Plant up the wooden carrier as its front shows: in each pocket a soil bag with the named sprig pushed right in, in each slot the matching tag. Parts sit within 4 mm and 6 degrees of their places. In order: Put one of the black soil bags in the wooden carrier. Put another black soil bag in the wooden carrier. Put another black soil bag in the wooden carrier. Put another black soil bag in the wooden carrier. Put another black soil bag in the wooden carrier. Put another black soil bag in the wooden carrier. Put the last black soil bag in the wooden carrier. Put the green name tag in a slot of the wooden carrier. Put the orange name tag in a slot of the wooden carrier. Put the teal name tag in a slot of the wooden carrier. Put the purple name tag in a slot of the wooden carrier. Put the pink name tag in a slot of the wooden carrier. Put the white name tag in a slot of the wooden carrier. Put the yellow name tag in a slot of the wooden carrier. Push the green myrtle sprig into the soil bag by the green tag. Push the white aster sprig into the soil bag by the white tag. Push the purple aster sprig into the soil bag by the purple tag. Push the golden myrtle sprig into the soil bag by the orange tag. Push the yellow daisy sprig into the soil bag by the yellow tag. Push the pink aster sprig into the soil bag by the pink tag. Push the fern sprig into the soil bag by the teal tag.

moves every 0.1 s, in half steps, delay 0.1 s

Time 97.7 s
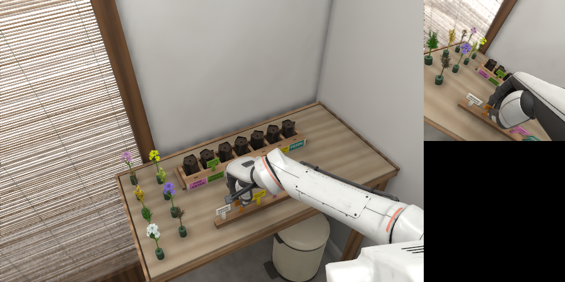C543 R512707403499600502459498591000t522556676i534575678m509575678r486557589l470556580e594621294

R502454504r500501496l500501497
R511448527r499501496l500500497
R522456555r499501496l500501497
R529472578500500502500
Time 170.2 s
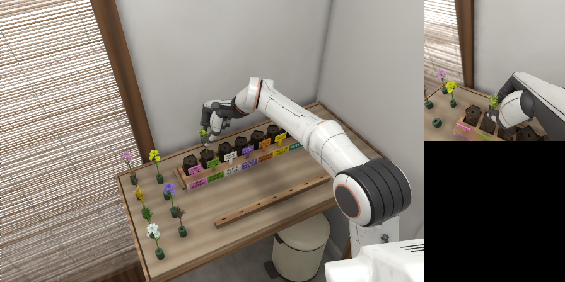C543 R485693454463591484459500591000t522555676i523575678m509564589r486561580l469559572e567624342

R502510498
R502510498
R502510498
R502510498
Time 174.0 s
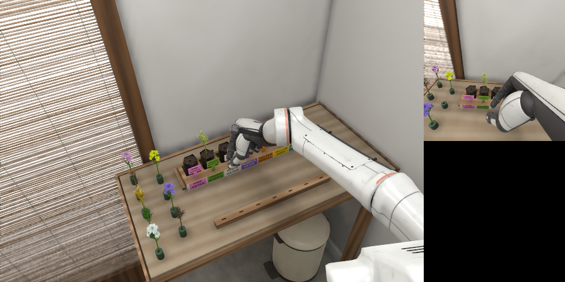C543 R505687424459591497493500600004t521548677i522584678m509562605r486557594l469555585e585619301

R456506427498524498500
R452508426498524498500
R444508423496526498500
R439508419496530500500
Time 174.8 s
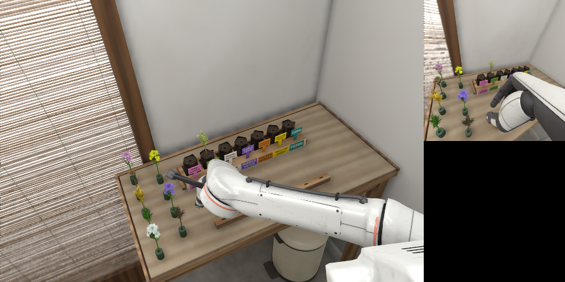C543 R482690391461591513535502594004t521548677i522585678m509562605r486557594l469555585e593619306

R431510414496524500500
R433510418496522500500
R440512429496518500500
R448516444496512500500
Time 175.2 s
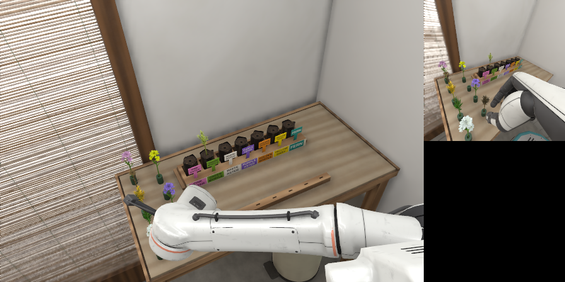C543 R468692374465591520553502585004t521548677i522585678m509562605r486557594l469555585e577618313

R461520467496506502500
R475522489
R488514499
hold
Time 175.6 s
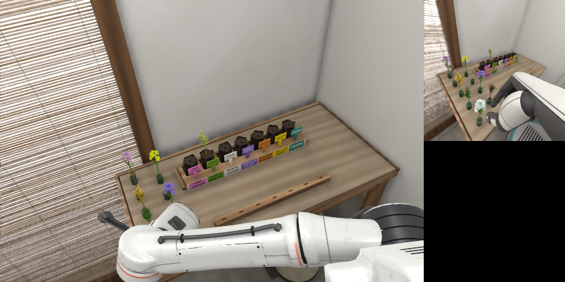C543 R459696366466592521559503581004t521548677i522585678m509562605r486557594l469555585e566619314

hold
R502498498500500500500
hold
hold
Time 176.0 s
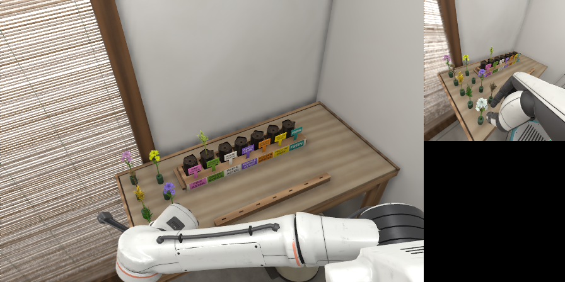C543 R458696366466592520559504581004t521548677i522585678m509562605r486557594l469555585e566619314

R502500500
hold
R502500502
R502500502
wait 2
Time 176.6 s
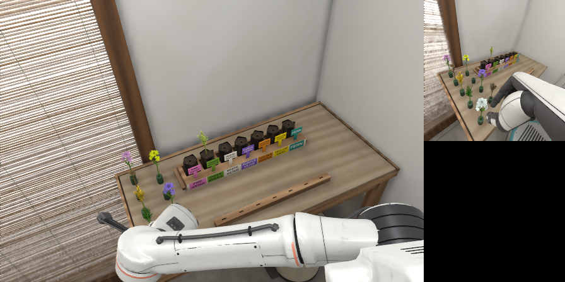C543 R458697366466592521559504581004t521548677i522585678m509562605r486557594l469555585e566619314

R494516503
R483532508
R478540514500500502500
R478538516
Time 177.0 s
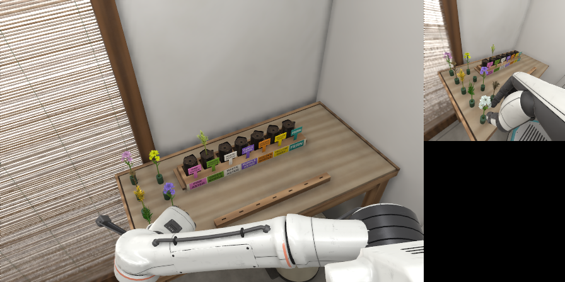C543 R455701367466592520559504581004t521548677i522585678m509562605r486557594l469555585e563620314

R483532512
R487524509
R493510505
hold
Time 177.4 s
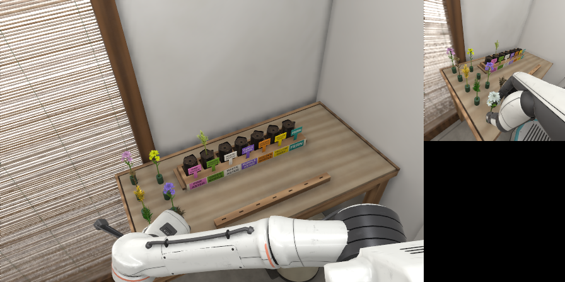C543 R451708370465591520559504581004t521548677i522585678m509562605r486557594l469555585e557621315

hold
Rt500503500i500497500
Rt500505500i500495500
Rt500505500i501495500
Rt500505500i501495500
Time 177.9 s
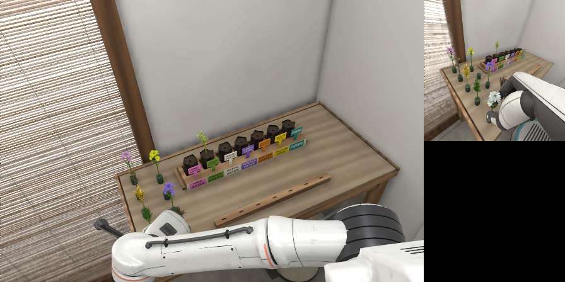C543 R451708370465591520559504581000t521552677i523581678m509562605r486557594l469555585e557621315

Rt500504500i501495500
Rt500504500i500495500
Rt500501499i500498499
Rt500505498i500495498m500499498r500500498l501500499
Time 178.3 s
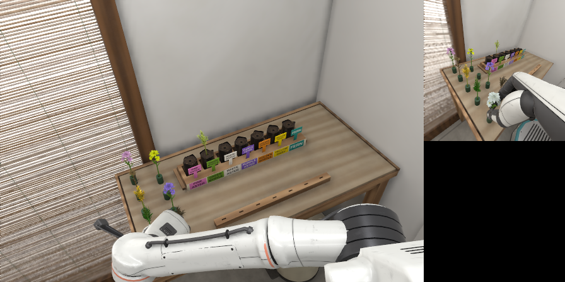C543 R451708370465591520559504581000t521555677i523577679m509562605r486557594l469555585e557621315

Rt501509497i502492497m500499495r500500496l501501496
Rr500500496l501501496
Ri501492497m500500495r500500496l501501496
Rm500500495r500500496l501501496
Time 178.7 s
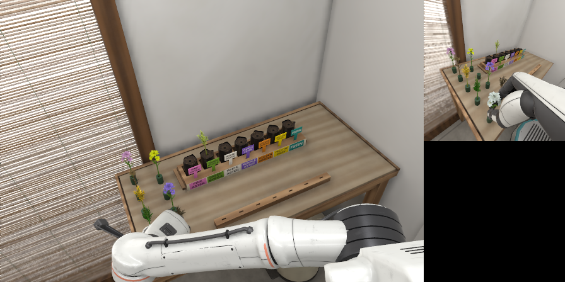C543 R451708370465591520559504581000t521556676i524576678m509561601r486557590l470556581e557621315

Rm500500496r500500496
Rm500500496r500501496l500501497
Rm500500496r499501496l500501497
Rm500500496r499501496l500501497
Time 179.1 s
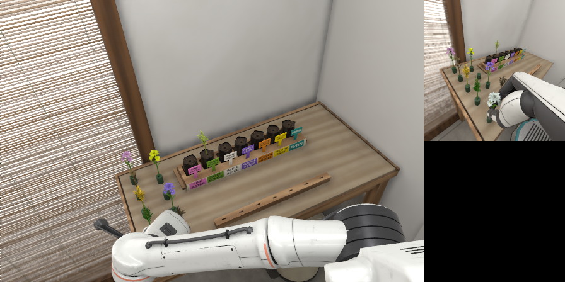C543 R451708370465591520559504581000t521556676i523576678m509562595r486558585l470558576e557621315

Rm500501496r499501496l500501497
hold
R502496500m500502498r500502498l500501498
hold
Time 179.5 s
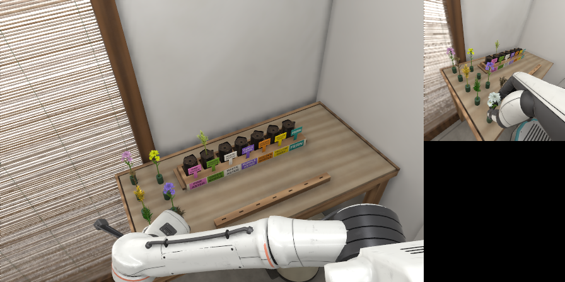C543 R451708370465591520559504581000t521556676i523576678m509563590r486559581l469559573e557621315

R502498500
hold
hold
R502474502
R500448502
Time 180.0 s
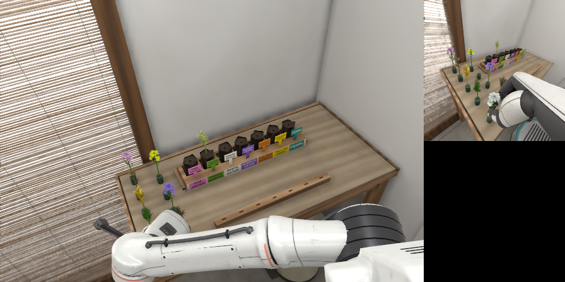C543 R451708370465591520559504581000t521556676i523576678m509564590r486560580l469560572e557621315

R500422502
R502410502
R508400503500496500500
R517404506500490500500
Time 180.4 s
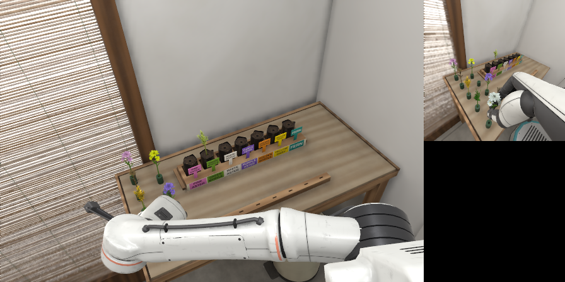C543 R451690370465591520558504581000t521556676i523576678m509564590r486560580l469560572e560620315

R549426514500484500500
R578454523500480500500
R588476542502476502500
R582492562502474502500
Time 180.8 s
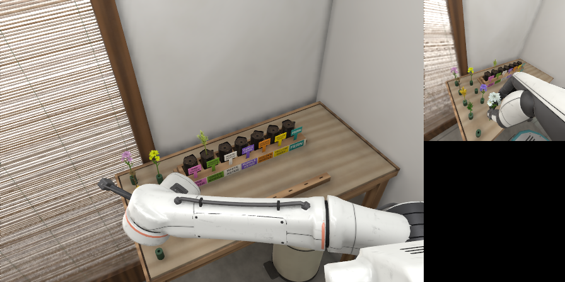C543 R463677374462591515547505588000t521556676i523576678m509564590r486560580l469560572e574618313

R570500578500472500500
R557500587502472500500
R548500594502472500500
R543500598502470500500
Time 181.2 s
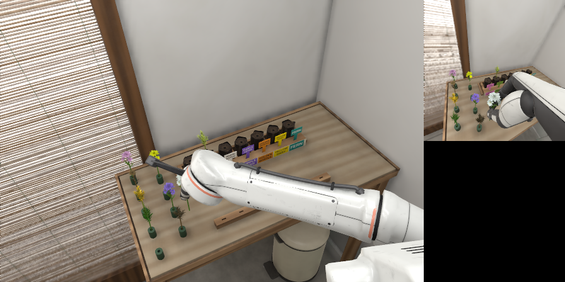C543 R477676390459591507527505596000t521556676i523576678m509564590r486560580l469560572e591619307

R541498601502470500500
R537498603504470500500
R534498605504470502500
R532498606504470502500
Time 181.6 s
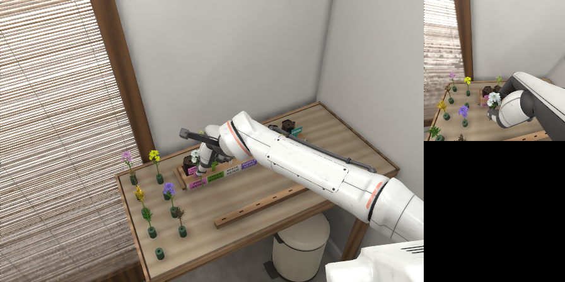C543 R485676411459591497503504600000t521556676i523576678m509564590r486560580l469560572e588619305

R532498606504472502500
R532500606504472502500
R530500604502474502500
R528500604502476502500
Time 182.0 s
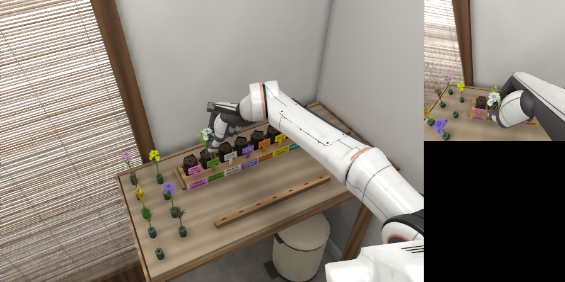C543 R492676433460591489480503598000t521556676i523576678m509564590r486560580l469560572e578618315

R528500604502476502500
R529504598502478502500
R525516583502482502500
R519530565502488502500
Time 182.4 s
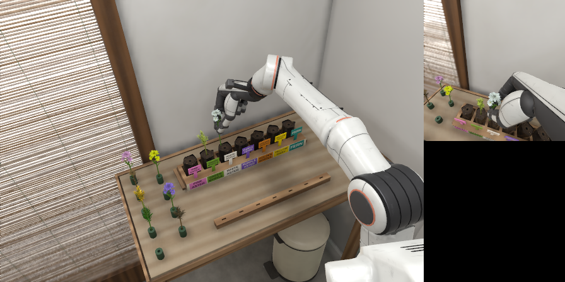C543 R498677455463591482463503593000t521556676i523576678m509564590r486560580l469560572e571622336

R512538536502494502500
R505534513
R500520500
hold
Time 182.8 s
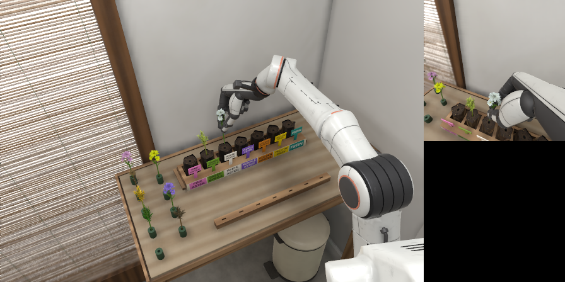C543 R500684462463591481459503591000t521556676i523576678m509564590r486560580l469560572e570625346

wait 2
R502498498
hold
R502498496
hold
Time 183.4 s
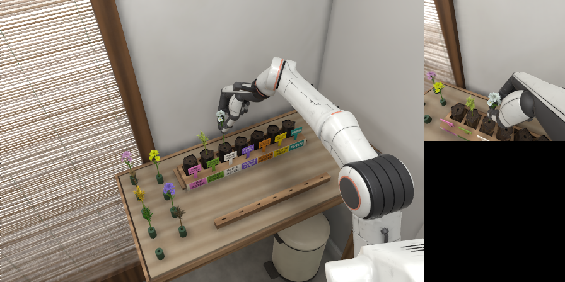C543 R500685462463591481459502591000t521556676i523576678m509564590r486560580l469560572e570625346

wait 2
R500500498
R502504498
R502508498502500502500
R504510500
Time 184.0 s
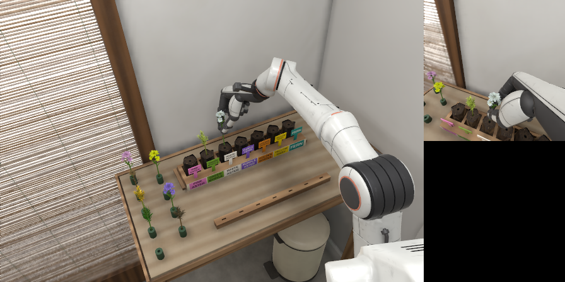C543 R500685461463591481459502591000t521556676i523576678m509564590r486560580l469560572e570625345

R504510500
R502510498
R502510498
R502510498
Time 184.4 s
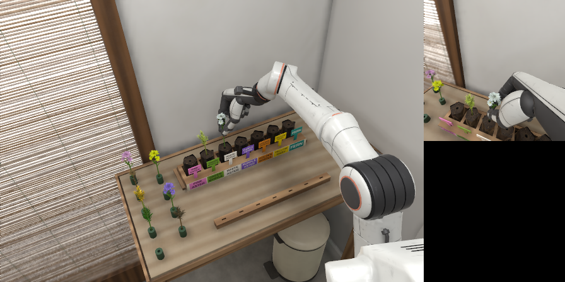C543 R501688462462591482459501591000t521556676i523576678m509564590r486560580l469560572e570625345

R502510498
R500510498
R500508498
R502510498
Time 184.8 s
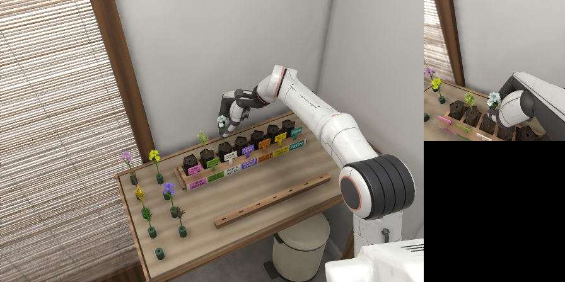C543 R501691462462591482459501591000t521556676i523576678m509564590r486560580l469560572e570625345

R502510498
R502510498
R502508498
R502508498
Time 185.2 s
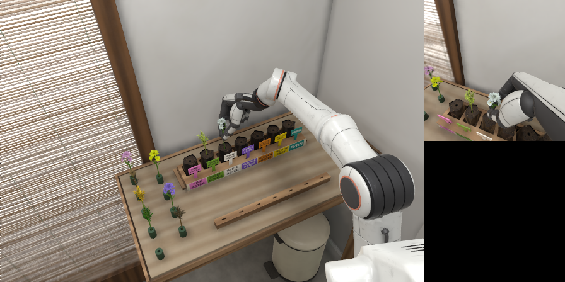C543 R501693462462591482459501591000t521556676i523576678m509564590r486560580l469560572e570625346

R502510498
R500510498
R500510498
R502510498
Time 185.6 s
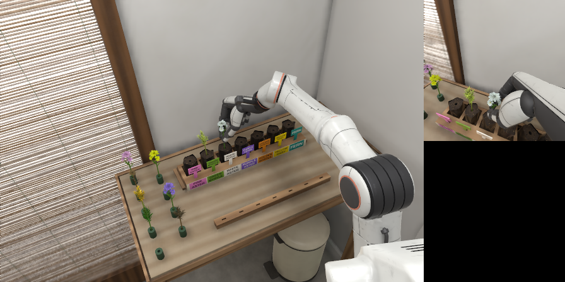C543 R501696462462591482459501591000t521556676i523576678m509564590r486560580l469560572e570625346

R502510498
R502506500
R502498498
hold
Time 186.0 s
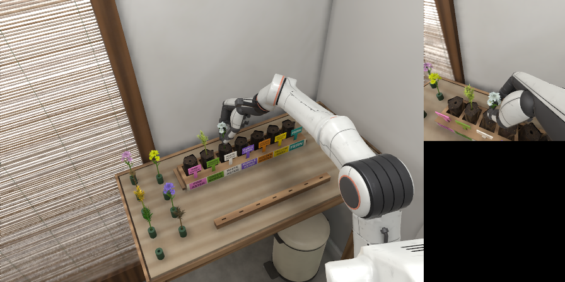C543 R501697462462591482459501591000t522556676i523576678m509564590r486560580l469560572e570625346

R500498498
hold
hold
hold
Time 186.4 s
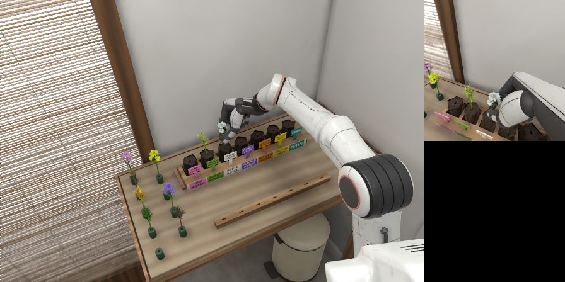C543 R501697462462591482459501591000t522556676i523576678m509564590r486560580l469560572e570625346

Ri501494498m500500499r500501499
Rt500503499i500497499r500501500
Rt500499500i500501500m500500501r500499500
Rm500500501r500499500
Rt500498500i500502500
Rt500498500i500502500
Rt500497500i499504500
Rm500499502r500500502l500499502
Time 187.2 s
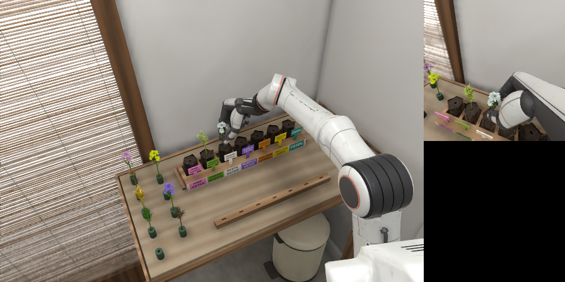C543 R501697462462591482459501591000t521553676i523578678m509564590r486560580l469560572e570625346

Rt500498500i499503500m500501505r500499505l501496504
Rm499499507l500499506
Ri500501500m499498510r500498509l501497506
R512484503i500501500m500497507l501499507
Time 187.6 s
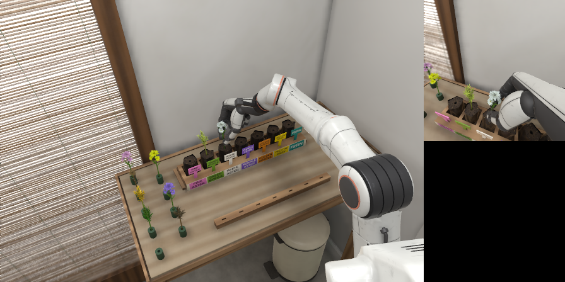C543 R501697462462591482459501591000t521551676i523582678m509563597r486558585l469557577e570625346

R523464509m500498505r500499506l501499506
R539448508m500500503l501500503
R550442502m500501503r499500502l500500502
R559454475l500500501
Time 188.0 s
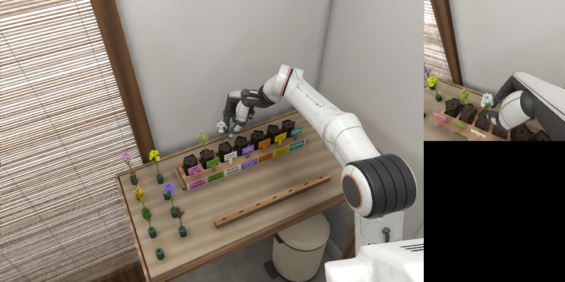C543 R506690463462591482459501591000t521551676i523583678m509561604r486557592l470555584e572625346

R563476441r500500501
R552496415498500502500
R537502406t500498500i500502500
R503504406496498502500t500497500
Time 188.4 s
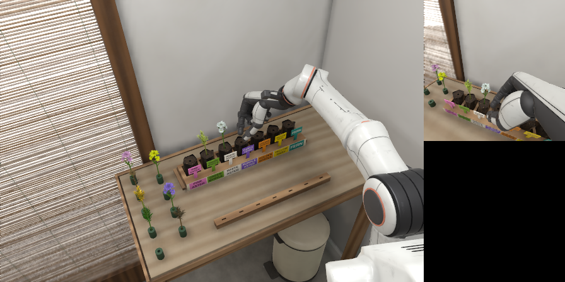C543 R518685450461590482460500592000t521551676i523583678m509562605r486557593l469555585e576621333

R464504411
R435506420496498500500
R421506433496498500500
R414506442
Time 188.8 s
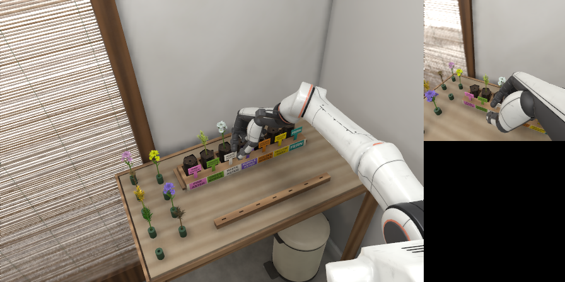C543 R509686432460590481460501591004t521548676i523584678m509562606r486557593l469555585e578618317

R411504450496498502500
R409502451
R410502456498500504500
R409504453
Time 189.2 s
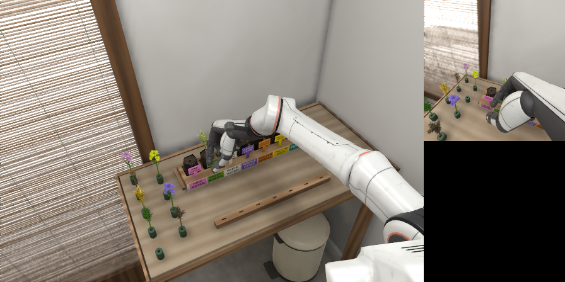C543 R489687421460589479459503591004t521548676i523584678m509562606r486557593l469555585e578618315

R410508456
R424518461498500504500
R445532472
R468540482
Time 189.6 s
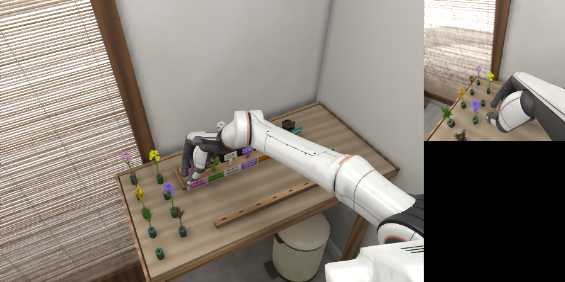C543 R471691413459588477459504591004t521548676i523584678m509562606r486557593l469555585e577618316

R483538490
R494524497
R500508500
hold
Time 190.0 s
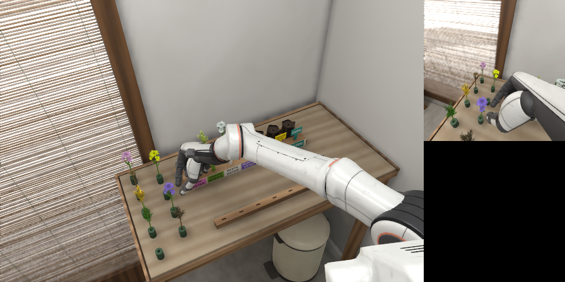C543 R467697411458588477459504591004t521548676i523584678m509562606r486557593l469555585e575618318

hold
R493514495
R481528490
R474538485
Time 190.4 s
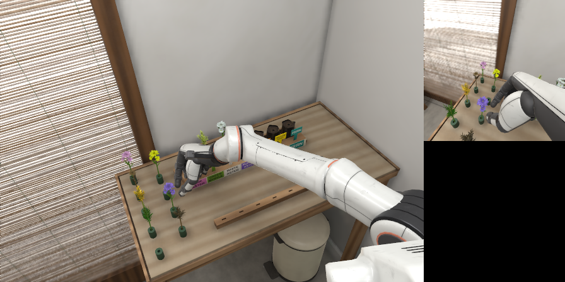C543 R466699410458588477459504591004t521548676i523584678m509562606r486557593l469555585e575618318

R472538483
R478532485
R485522490
R494510495
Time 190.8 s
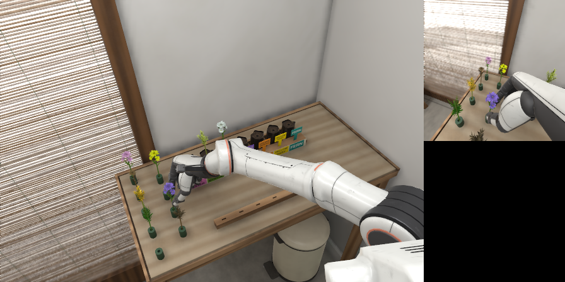C543 R460707407458588477459504591004t521548676i523584678m509562606r486557593l469555585e572619321

hold
hold
Rt500503500i500498500
Rt500505500i500496500
Rt500505500
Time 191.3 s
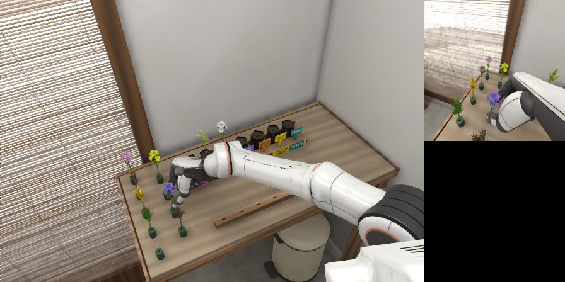C543 R459708407458588477459504591003t521549676i523584678m509562606r486557593l469555585e571619321

Rt500504500i500496500
Rt500504500i500496500
Rt500504500i500496500
Rt500504500i501495500
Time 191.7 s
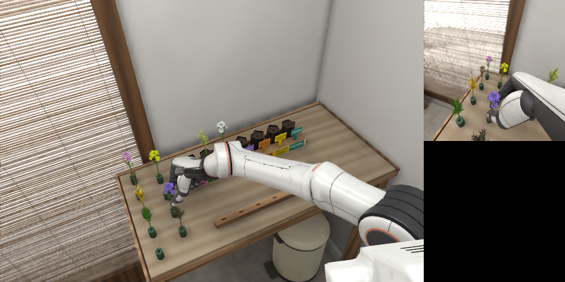C543 R459708407458588477459504591000t521555677i523579678m509562606r486557593l469555585e571619321

Rt500501500i500499500
Rt501504498i501495498m500500498r500500499l501500498
Rt501508497i501492497m500499495r500500496l501501496
Rr500500496
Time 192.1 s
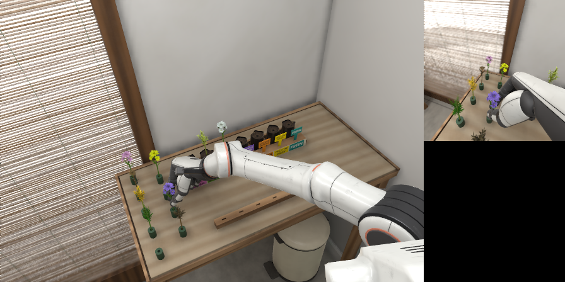C543 R459708407458588477459504591000t521556677i523577678m509562605r486557593l470555584e571619321

Rt500508497i501492497m500500495r500500496l501501496
Rm500500495r500500496l501501497
Rt501508498m500500496r500500496l501501497
Rm500500496r500501496l500501497
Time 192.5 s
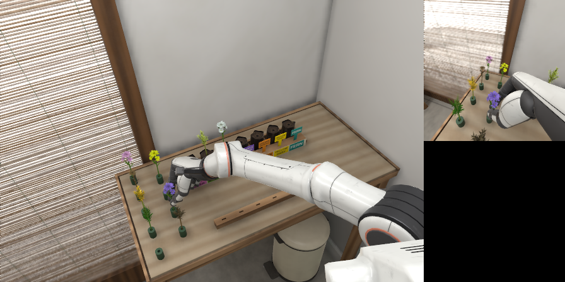C543 R459708407458588477459504591000t521556676i523576678m509562598r486557588l470557579e571619321

R502494500m500500496r500501496l500501497
R502474500m500500496r499501496l500501497
R504450500m500500496r499501497l500501497
R504426502
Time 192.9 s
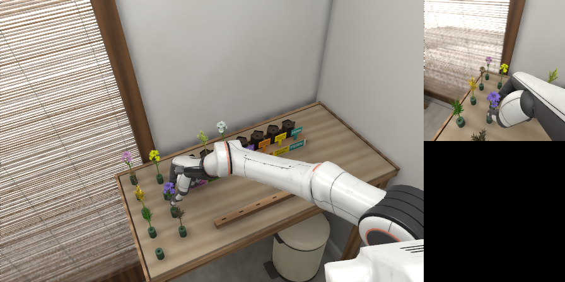C543 R459706407458588477459504591000t521557676i523576678m509562593r486558583l470558575e571619321

R504414502m500502498r500502498l500501498
R507402505
R515402508
R540422523502500500500m500500499r499502499
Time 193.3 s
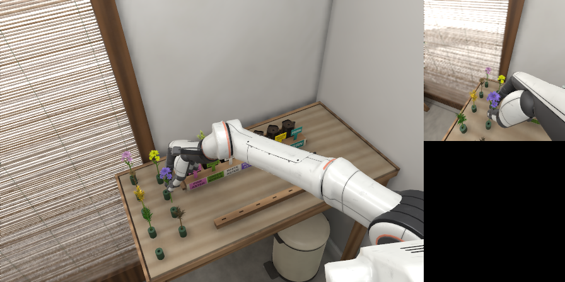C543 R460689408458588478459504591000t521557676i523576678m509564590r486560580l469560572e574618318

R564448539
R579474549502498498500
R584492554502498498500
R586500556502500498500
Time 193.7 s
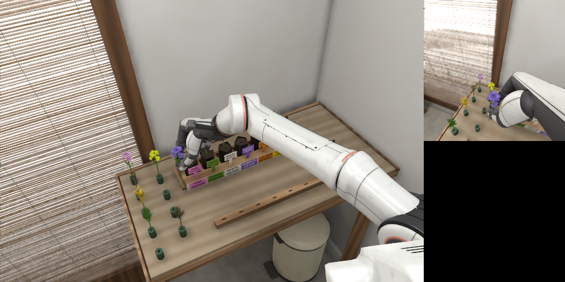C543 R472676415458588479459502591000t521557676i523576678m509564589r485561579l469560572e577618316

R584500560502500498500
R579500565502500498500
R574500571502500498500
R568498574504500496500
